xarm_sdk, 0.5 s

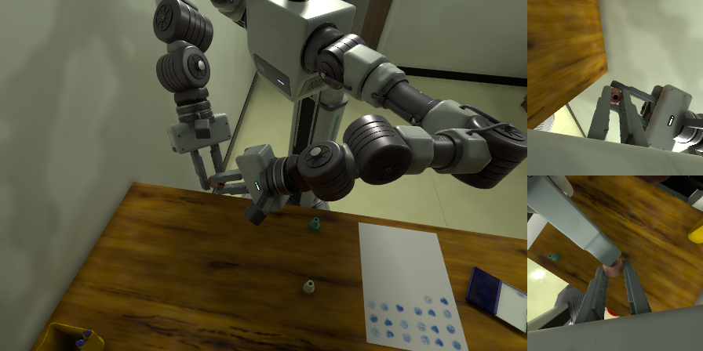R 480 284 225, 13 53 -84, 99 -3 13, 25. L 482 296 247, 52 -70 -49, 7 -54 84, 14. Camera 606 622 671, -39 -52 -76, -82 58 2
right.set_servo_cartesian([479.7, 284.0, 224.9, 170.9, -32.2, 93.2])
right.set_gripper_position(206)
left.set_servo_cartesian([482.4, 295.9, 247.4, 120.1, -13.5, 29.1])
left.set_gripper_position(117)

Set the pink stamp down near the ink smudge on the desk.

right.set_servo_cartesian([479.0, 284.7, 225.2, 170.6, -32.5, 93.9])
right.set_gripper_position(345)
left.set_servo_cartesian([481.6, 292.5, 245.7, 120.0, -13.3, 28.7])
left.set_gripper_position(4)
